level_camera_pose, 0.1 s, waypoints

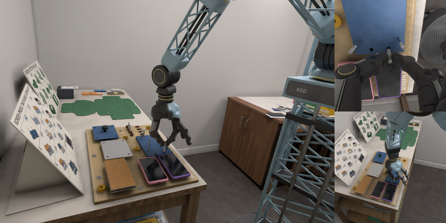R 28 392 764, 8 100 3, 95 -8 31, 3, tips 0 -15 176, 30 95 176, 0 11 178, -30 96 176. Camera 472, 3 32 95, 100 -9 0
R507598441508600503595492531003t500500500i500500500m500500500r500500500

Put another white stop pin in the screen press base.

R507599441508600503595492530000t500506498m500491496
